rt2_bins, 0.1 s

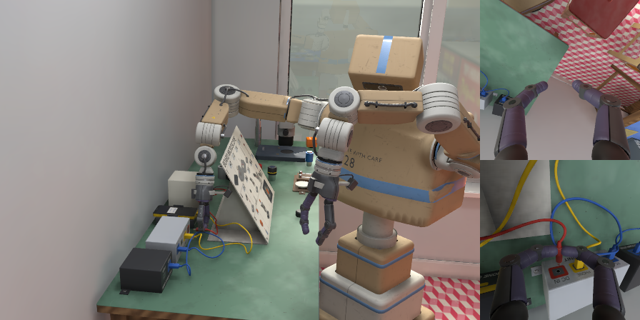R 464 -322 34, 24 25 -94, 70 62 34, 3, tips 0 -11 129, 0 9 130. L 500 157 231, 17 -4 -98, 26 97 0, 40, tips 0 28 146, 0 -28 147. Base. Camera 1339 878 785, -61 -72 -33, -76 65 1

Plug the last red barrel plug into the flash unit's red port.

0 128 128 128 128 128 128 255 128 127 129 128 128 127 128 128 128 128 128 128 174 128 128 128 128 128 128 128 128 128
